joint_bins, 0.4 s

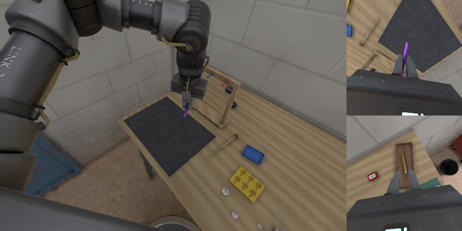R joints 86 120 -87 82 -55 -7 -77, 178 -898 168, 35 -47 -81, -80 -60 0, 24. L joints 115 5 -111 94 -69 20 -12, 528 43 198, 6 -1 -100, 20 98 0, 11. Torso joints 726. Camera 127 15 597, 64 13 -75, 20 -98 0

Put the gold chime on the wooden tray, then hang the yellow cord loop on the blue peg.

128 128 128 128 128 128 128 55 139 133 126 117 144 118 69 0 128
